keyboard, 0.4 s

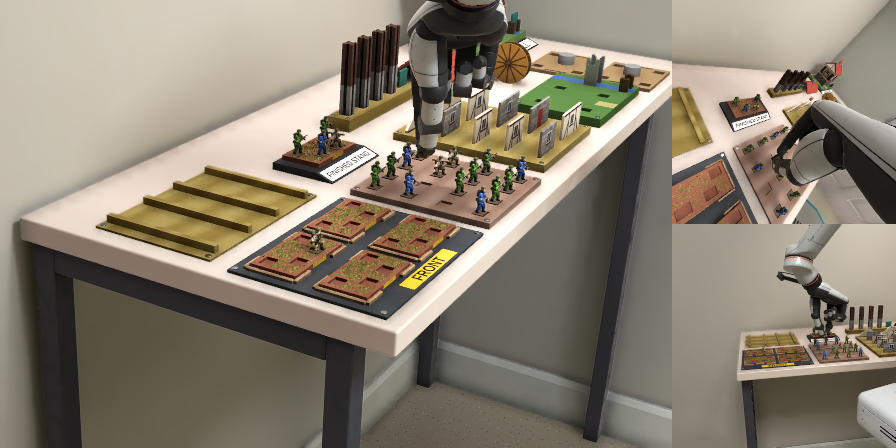R 127 422 1255, 0 100 3, -3 -3 100, 0, tips 22 51 176, 23 80 178, 9 62 97, -14 58 87, -30 57 78. Camera 501, 2 40 92, 100 -5 0

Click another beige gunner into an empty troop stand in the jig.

> a19 r3 s80
